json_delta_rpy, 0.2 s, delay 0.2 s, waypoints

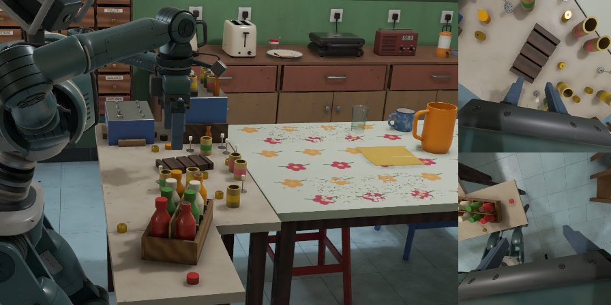R 305 -371 428, 0 0 -100, 0 -100 0, 110. L 420 459 161, 11 9 -99, 56 -83 -1, 44. Base. Camera 157 -1558 838, 20 91 -35, 98 -20 5

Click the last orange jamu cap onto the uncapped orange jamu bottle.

{"right": {"position": {"x": 0.4, "y": -0.2, "z": -0.3}}, "left": {"position": {"x": -1.8, "y": 143.2, "z": -20.0}, "rotation": {"roll": 1.8, "pitch": -2.0, "yaw": 17.0}, "grip": 0.39}, "base": {"forward": -0.1, "left": -0.1, "turn_left": 0.0}}
